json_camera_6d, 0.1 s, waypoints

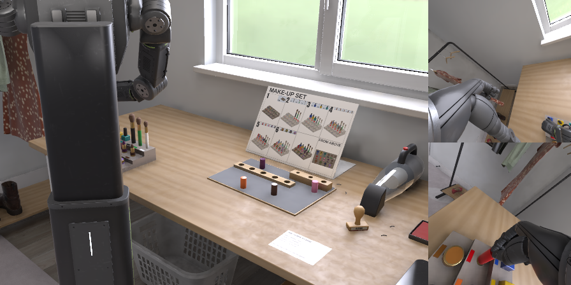R -488 -63 1952, 0 93 36, -56 -30 77, 0, tips 13 37 104, 20 43 105, 5 41 105, -8 34 53, -18 33 48. L -489 -512 1762, 0 93 36, 13 36 -93, 81, tips 13 10 103, 18 -89 104, 3 -90 105, -11 -90 102, -24 -88 86. Base. Camera 1511, 0 -93 -36
{"right": {"position": [-0.488, -0.063, 1.952], "rotation": [-0.827, 0.205, -0.523, -0.562, -0.299, 0.771], "gripper": 0.000, "thumb": [0.013, 0.037, 0.104], "index": [0.020, 0.043, 0.105], "middle": [0.005, 0.041, 0.105], "ring": [-0.008, 0.034, 0.053], "little": [-0.018, 0.033, 0.048]}, "left": {"position": [-0.489, -0.512, 1.762], "rotation": [0.992, -0.044, 0.117, 0.125, 0.358, -0.925], "gripper": 0.081, "thumb": [0.013, 0.010, 0.103], "index": [0.018, -0.089, 0.104], "middle": [0.003, -0.090, 0.105], "ring": [-0.011, -0.090, 0.102], "little": [-0.024, -0.088, 0.086]}, "base": [0.000, 0.000, 0.000]}

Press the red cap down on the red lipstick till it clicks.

{"right": {"position": [-0.487, -0.067, 1.951], "rotation": [-0.826, 0.203, -0.525, -0.563, -0.301, 0.770], "gripper": 0.000, "thumb": [0.013, 0.046, 0.101], "index": [0.019, 0.039, 0.104], "middle": [0.005, 0.037, 0.103], "ring": [-0.008, 0.034, 0.051], "little": [-0.018, 0.033, 0.046]}, "left": {"position": [-0.489, -0.512, 1.765], "rotation": [0.992, -0.045, 0.118, 0.126, 0.358, -0.925], "gripper": 0.081, "thumb": [0.013, 0.010, 0.103], "index": [0.018, -0.089, 0.104], "middle": [0.003, -0.090, 0.105], "ring": [-0.011, -0.090, 0.102], "little": [-0.024, -0.088, 0.086]}, "base": [0.000, 0.001, 0.000]}
